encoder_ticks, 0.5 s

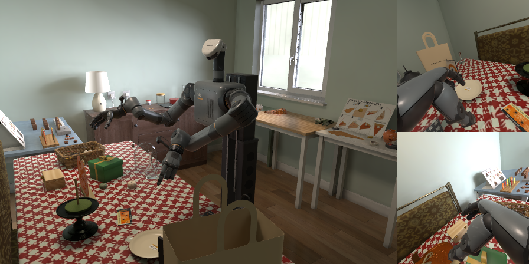R joints 11 46 -15 121 6 -67 116, 634 -287 308, 69 43 -58, 53 -85 0, 84, tips 17 -4 124, 28 96 125, 6 97 124, -17 97 121. L joints 69 75 -105 133 19 -94 164, 521 270 177, 46 4 -89, -36 -90 -22, 48, tips 16 -3 124, 27 -89 125, 6 -44 75, -13 -40 67. Torso joints 669. Base. Camera 993 1343 715, -50 -82 -27, -85 52 1
2170,2567,1882,3430,2111,1283,3367,84,17,-4,124,28,96,125,6,97,124,-17,97,121,2837,2904,856,3557,2266,975,3916,48,16,-3,124,27,-89,125,6,-44,75,-13,-40,67,669,0,0,2048

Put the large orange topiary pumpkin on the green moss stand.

2173,2572,1883,3434,2116,1279,3368,84,17,-3,124,28,96,125,6,97,124,-17,97,121,2464,2961,1086,3617,2096,887,4018,48,16,-3,124,27,-90,125,6,-44,75,-13,-40,67,666,0,0,2048
